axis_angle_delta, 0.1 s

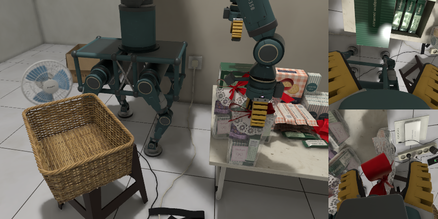R 510 -479 177, 0 0 -100, 3 -100 0, 70. L 457 -86 302, 0 0 -100, 0 -100 0, 87. Camera 364 -1123 555, -16 85 -51, 98 19 1

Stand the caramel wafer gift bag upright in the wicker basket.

right position: 0.0 -0.1 -2.3; rotation: -0.72 -0.61 -0.33 0.3; gripper: 6.9
left position: 0.0 0.0 0.0; gripper: 8.7
